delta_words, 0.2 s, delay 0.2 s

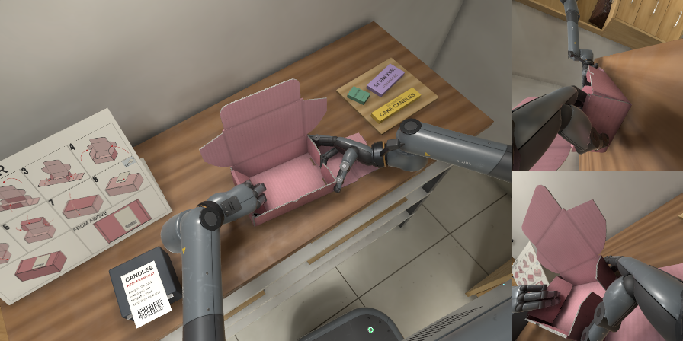R 94 821 448, -83 27 -49, -47 12 87, 96, tips 14 -29 114, 33 137 104, 6 127 119, -12 39 105. L -86 818 369, 0 81 59, -93 22 -30, 35, tips 17 -23 124, 26 -77 125, 6 -72 125, -13 -40 66. Base. Camera 858, -7 88 48, 100 7 0

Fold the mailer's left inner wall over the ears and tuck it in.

R left 1 down 3 near 11 tipnear 1 ccw 1t501504502i499495505m500492504r500505503 L left 1 down 13 away 2 tipnear 1 close 1t500501500i500501500m500500499r500499505 B500500500
